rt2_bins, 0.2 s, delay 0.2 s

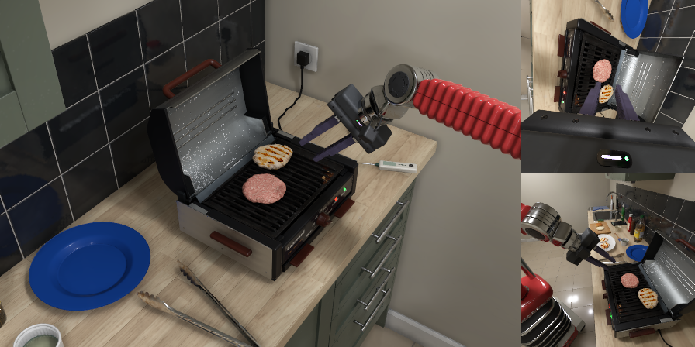R 615 350 1190, 43 52 -74, 46 58 68, 34. Camera -361 632 1943, 76 -13 -63, -17 -98 -1

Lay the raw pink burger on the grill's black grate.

1 128 128 128 128 128 128 187
